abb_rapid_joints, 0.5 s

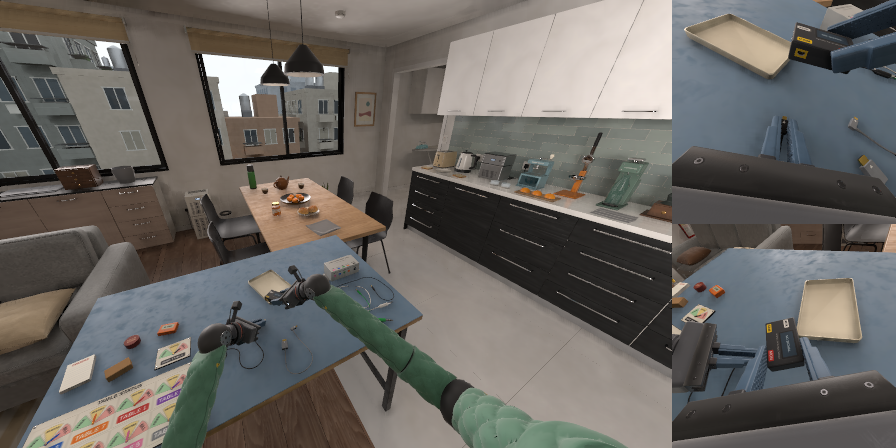R joints 28 23 -35 103 -136 56 -9, 834 -11 97, 55 62 -56, 75 -66 0, 45. L joints 11 8 -14 104 -146 62 -26, 803 68 22, 62 -54 -57, -66 -75 0, 10. Torso joints 754. Camera 152 -29 743, 85 -27 -45, -30 -95 0
T_ROB_R: MoveAbsJ [27.9,22.7,-35.2,102.7,-136.0,55.5,-9.3], vmax, fine, tool0;
T_ROB_R: g_MoveTo 44.6;
T_ROB_L: MoveAbsJ [11.2,8.0,-13.6,104.4,-145.8,62.0,-25.9], vmax, fine, tool0;
T_ROB_L: g_MoveTo 9.7;
Set_torso [753.8];

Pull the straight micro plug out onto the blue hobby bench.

T_ROB_R: MoveAbsJ [27.9,22.6,-35.2,102.6,-136.1,55.5,-9.3], vmax, fine, tool0;
T_ROB_R: g_MoveTo 34.7;
T_ROB_L: MoveAbsJ [11.0,8.0,-13.7,103.6,-145.7,61.2,-26.3], vmax, fine, tool0;
T_ROB_L: g_MoveTo 29.7;
